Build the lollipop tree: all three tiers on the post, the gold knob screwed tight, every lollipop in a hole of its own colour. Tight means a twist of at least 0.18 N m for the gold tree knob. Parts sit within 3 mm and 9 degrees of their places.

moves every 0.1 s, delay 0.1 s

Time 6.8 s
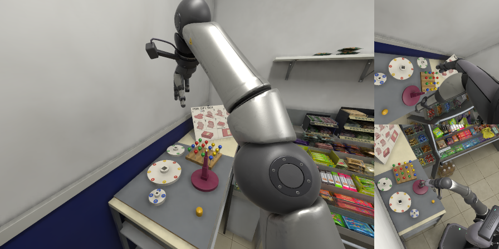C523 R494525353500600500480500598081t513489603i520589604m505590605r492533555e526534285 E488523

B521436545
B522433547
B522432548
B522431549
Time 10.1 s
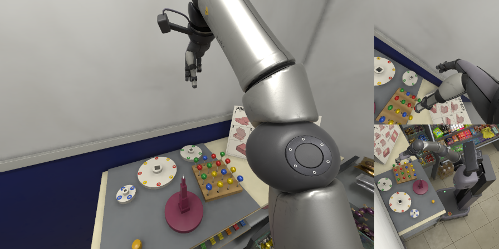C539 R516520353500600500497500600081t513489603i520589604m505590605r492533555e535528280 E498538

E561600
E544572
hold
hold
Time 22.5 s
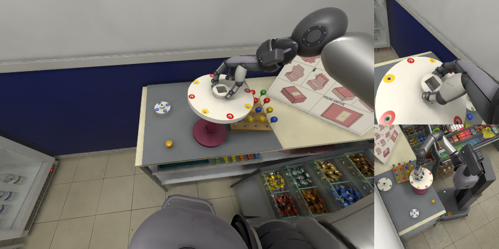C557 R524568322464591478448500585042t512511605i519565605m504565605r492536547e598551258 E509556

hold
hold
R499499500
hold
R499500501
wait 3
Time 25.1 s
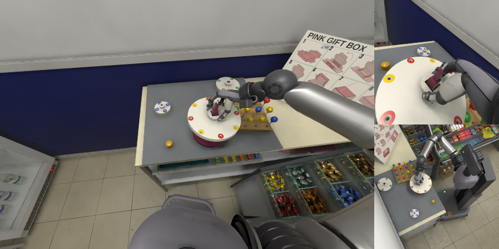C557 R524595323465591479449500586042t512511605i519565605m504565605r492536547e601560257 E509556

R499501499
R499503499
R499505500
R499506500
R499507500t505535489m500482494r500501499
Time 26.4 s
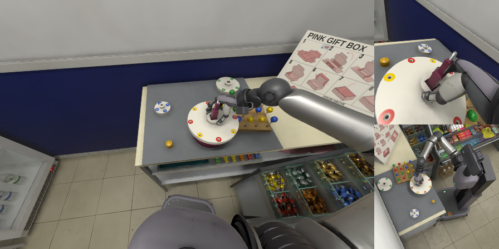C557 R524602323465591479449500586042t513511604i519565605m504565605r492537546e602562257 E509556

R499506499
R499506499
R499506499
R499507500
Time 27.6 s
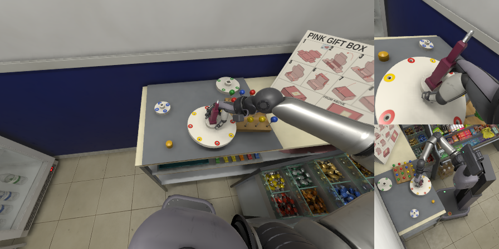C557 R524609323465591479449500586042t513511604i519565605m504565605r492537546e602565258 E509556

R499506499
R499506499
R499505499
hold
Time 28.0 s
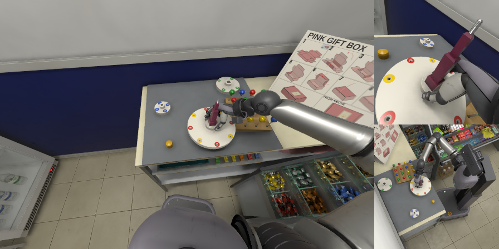C557 R524611323464591480450500586042t512511604i520565605m505565605r492537546e602565258 E509556

hold
Rt503533491i498482496m500483495
R499502500t501517498i499491499m500492498
R499501500t500499500i500501500m500500501
Rt500499500i500502500m500502500
R500499500t500498500i500503500m500503500
R503492501t500497500i500503500m500504500
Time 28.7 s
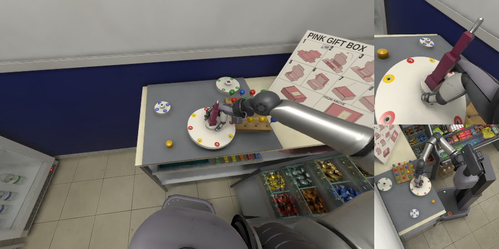C556 R524611323465591480449500586047t512508605i520567605m505567605r492537546e602565258 E509556

R507483506500501499500t500492499i500508500m500509500r500499502
R513479519500507499500t500494500i500508500m500508500r500499504
R518480534500515499500t501501500i500501500m500500499r500499504
R522485548500521499500t501505500i500497500m500496500r500499505
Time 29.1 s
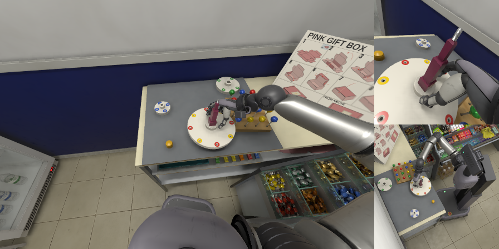C556 R528605330464591483458500591057t512504604i520573606m505573605r492535550e602563258 E509556

R525491557500523499500r500499504e489493519
R526495562500524499500r500499504e487494522
R526498564501525499500e484495526
R526499565501525499500t500501500
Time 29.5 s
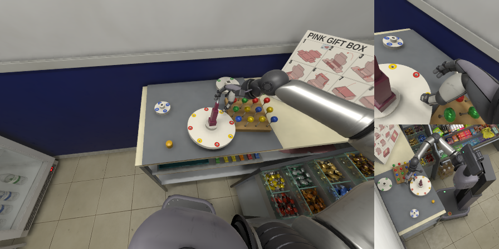C557 R536604347461592491480501598052t513507604i520571606m505571605r492534555e598561265 E509556

R526500565501525498500
R526502565501525498500
R526504565501525498500
R526508564501525498500e466504537
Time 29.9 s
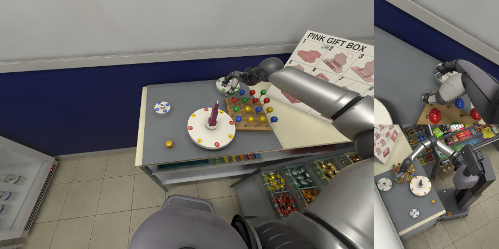C557 R545604368461592502507501600051t513508604i520571606m505571605r492534555e589558275 E509556

R525512563501525499500e462510538
R524518560501525499500e459517537
R522524556501525499500
R517525544501521498500
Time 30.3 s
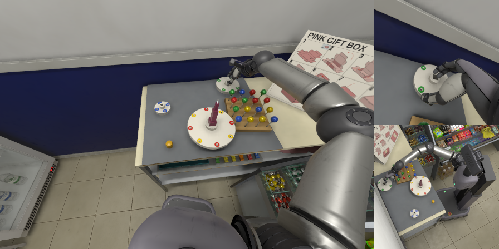C557 R553609389464593512534501594051t513508604i520571606m505571605r492534555e577563287 E509556

R511522531501516498500
R505514517501510499500
R502507508
hold
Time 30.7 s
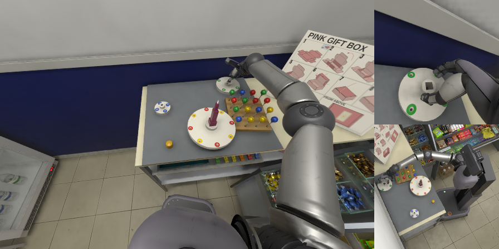C557 R556615397467593517547500588051t513508604i520571606m505571605r492534555e568568293 E509556

hold
R499500499
hold
hold
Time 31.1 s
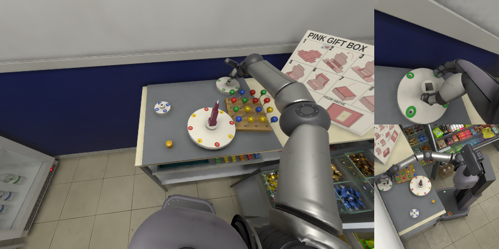C557 R557616397467593518547500588051t513508604i520571606m505571605r492534555e567568293 E509556

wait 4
R499498499
hold
hold
R499504499
R499509499t500503500i500497500m500497500
R499514499t500507500i500498500
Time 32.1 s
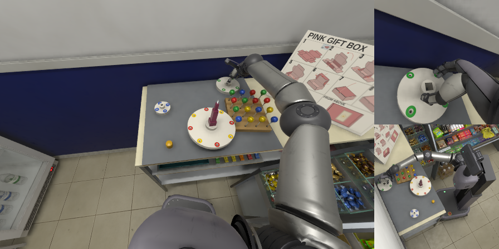C557 R557617397467593518547500588050t513508604i520570606m505570605r492534555e568568294 E509556

R499514499t500504500i500498500m500497500
R499510499t500505500i500496500m500495500
R499506499t500504500i500495500m500495500
Ri500495500m500495500
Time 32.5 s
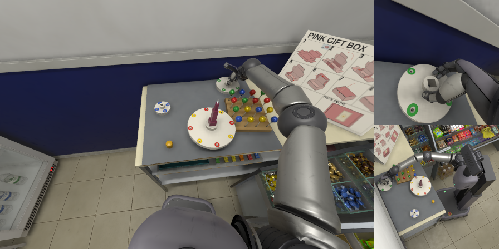C557 R557621397467593518547500588039t513514604i520566606m505564605r492534555e567570294 E509556

Rt500504500i500494500m500495500
Ri500494500m500495500
Rt500499500i500494500m500499500
Rt500506499i500497499m500497499
Rt501517497i499493498m500493498r500500498
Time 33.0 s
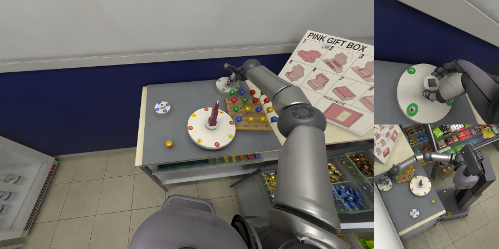C557 R557621397467593518547500588033t513515604i520560606m505560605r492534555e567570294 E509556

Rt502526493i499490497m500490496
R499498499t502526492i499488497m500489496r500500498
R499490499500499500500t502526492i499486497m500487496r500500498
R498478497500496500500r500500498
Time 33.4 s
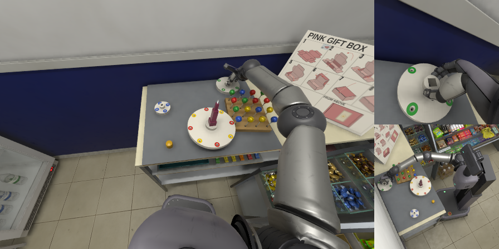C557 R557621397467593517547500588030t513518604i521560605m505560605r492534553e567570294 E509556

R495463491500489500500r500500498
R492452483500483500500r500500498
R488447473500478500500e528478480
R484446465500475500500r500500498e531479477
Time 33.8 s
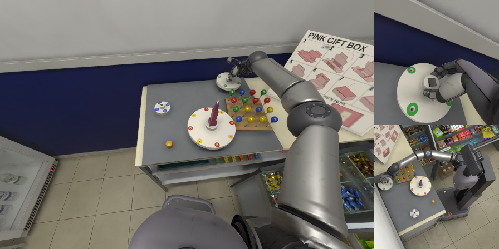C557 R554606391465593511530500595030t513517604i521560606m505560605r492534550e572564290 E509556

R481448459500474500500e532482473
R479451455500474500500
R477455451500474500500t503526492r500501498
R476458449500474500500
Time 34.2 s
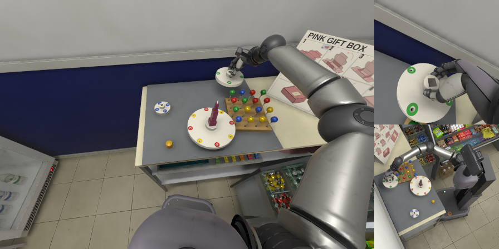C557 R549593379463593502506500600030t513517604i521560606m505560605r492534548e582558282 E509556

R476460448500474500500
R476462447500474500500
R475463446499474500500e515494481
R474464445499474500500
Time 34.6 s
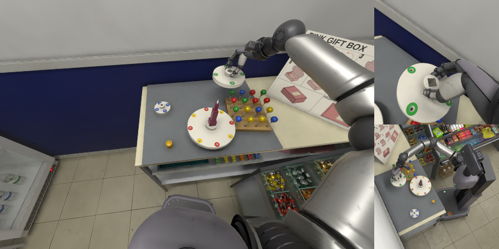C557 R540579360464593491474500596030t513517604i521560606m505560605r492535547e588555274 E509556

R474465445499474500500
R474466446499474500500
R475469447499474500500
R475473448499474500500
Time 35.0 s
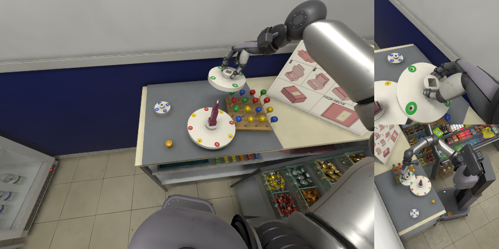C557 R532569343469593481447500585030t513517604i521560606m505560605r492535547e591552270 E509556

R477478451499474500500e504499494
R478483454499474500500e502502498
R480492459499474501500
R483501465499475501500
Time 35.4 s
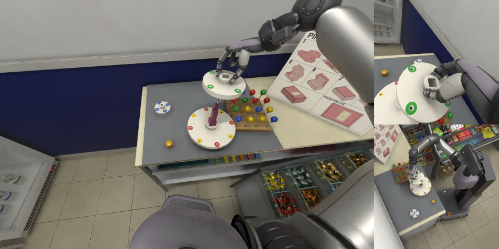C557 R527564329475593473428500569030t513517604i521560606m505560605r492535547e592552269 E509556

R487509475500479500500
R492514485500484500500
R495512492500490500500
hold
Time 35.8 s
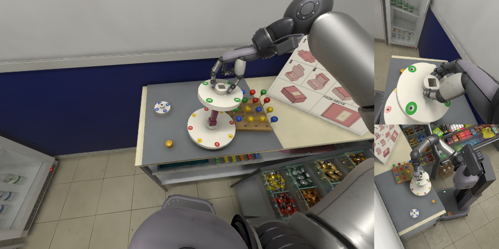C557 R524568323480593469415500553030t513517604i521560606m505560605r492535547e592554269 E509556

hold
hold
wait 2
R499499500502499499500
R499501500504497499500
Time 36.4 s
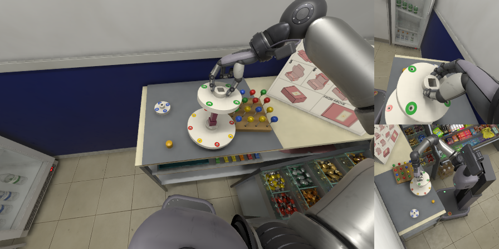C557 R524568323481593468414500552030t513517604i521560606m505560605r492535547e592555270 E509556

R499506499506496498500
R499512499506496498500
R499519499t504526492i497486496r500501500
R499524499
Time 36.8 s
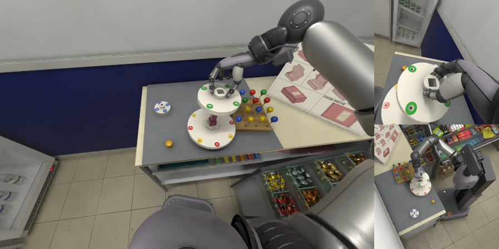C557 R524572323484595473412499548030t514517604i521560606m505559605r492535547e593556269 E509556

R498526499
R499523499
R499516500
Rt501526492m500489496
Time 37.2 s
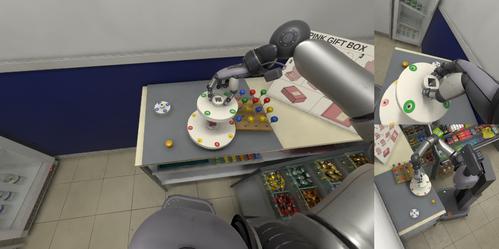C557 R524580323484595474412499548030t516517605i520560606m505559605r492536547e595558268 E509556

hold
hold
hold
Rt500526492
R499500499502496500500
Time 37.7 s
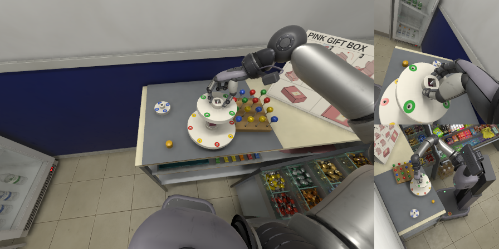C557 R524580323484595474412499548030t515517605i520560606m505559605r492536547e595558268 E509556

R498501500503493500500
R498503500
R498505500
R499506499
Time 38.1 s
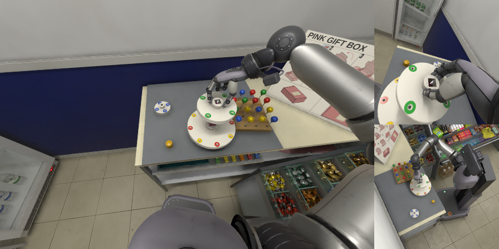C557 R524581323486596475410497543030t514517604i520560606m505559605r492536547e595559269 E509556

R499507499
R499507499e502506500
R499507499
R499507500t500526492i498487496
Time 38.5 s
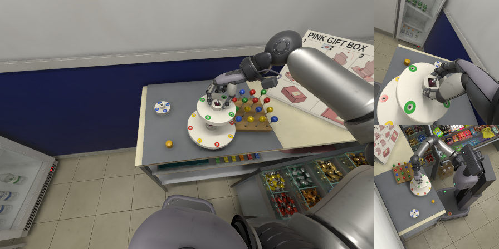C557 R524584323486596475409497542030t514517604i520560606m505559605r492536547e595561269 E509556

R499507500
R499507499
R499507499
R499507499
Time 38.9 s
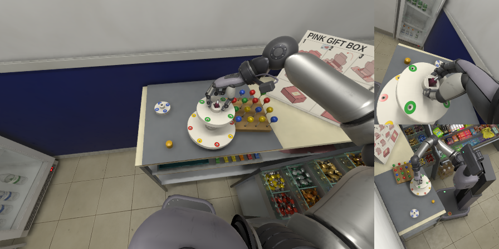C557 R524586323486596475410497543030t514517604i520560605m505559605r492536547e596562269 E509556

R499507500
R499507500
R499508500
R499508500
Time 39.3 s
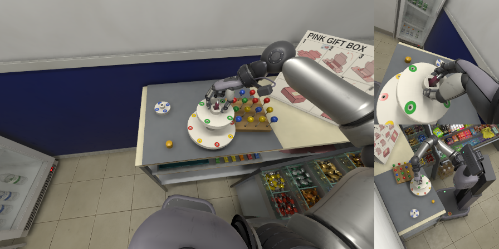C557 R524589323486596475410497542030t514517604i520560605m505559605r492536547e596563268 E509556

R499507500
R499507499
R499507499
R499507499
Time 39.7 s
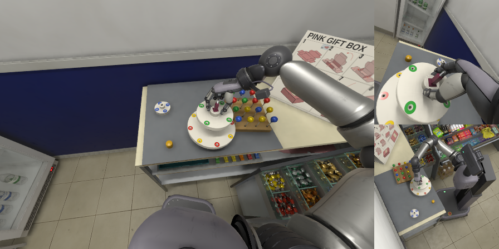C557 R524592323486596475410498543030t514517604i520560605m505559605r492536547e596563268 E509556

R499507500
R499507500
R499508500500499500500
R499508499
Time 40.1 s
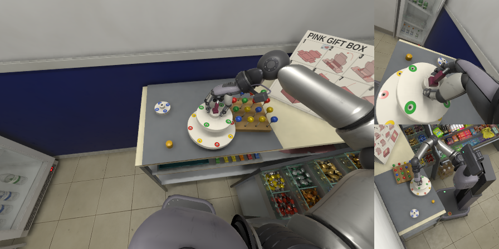C557 R524594323486596475409498542030t514517604i520560605m505559605r492536547e597564268 E509556

R499507499
R499507500
R499507500
R499506500t499526492
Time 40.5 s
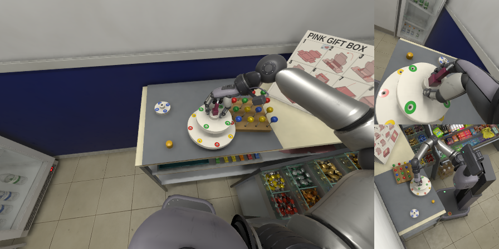C557 R524596323486596475409497542030t514517604i520560605m505559605r492536547e597565268 E509556

hold
R499500500
hold
hold
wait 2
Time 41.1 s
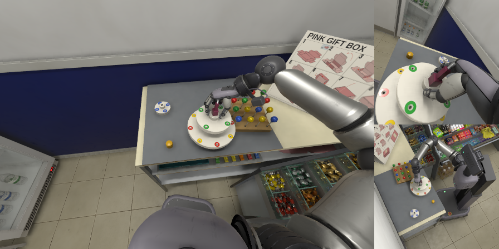C556 R524597323486596475409497542030t513517604i520560605m505559605r492536547e597565268 E509556

hold
R499499500t499524493i498488497m500490497
R499497500t499511498i499495499m500495499
R500489502t500499500i500501500m500501500
R501479505500501500500t500498500i500502500m500501500
R501467509501508500500t500497500i500502500m500502500
R500460511500514499500t500500499i500500499m500501500
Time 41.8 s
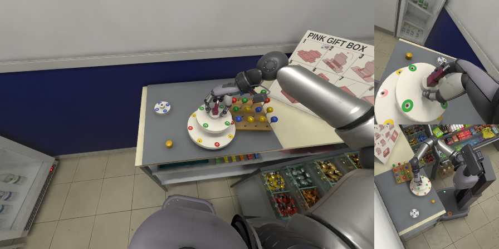C557 R524592324485596476410497544034t514515605i520562605m505561606r492536547e596563268 E509556

R495464517500520498500t500498500i500503500m500504500r500499503
R489473523500523498500t499499500r500498505
R479489530501524498500r500498506
R471503534501524498500r500499505e481487518
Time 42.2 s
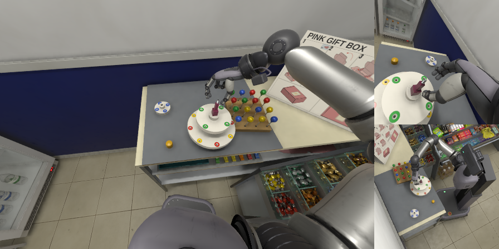C556 R522582331482596479423499564039t513513604i520565605m505565606r492534552e593556270 E509556

R463514533501524498500e478490522
R458520530501525499500r500500502
R454524525501525499500m501500500
R452526521501525499500
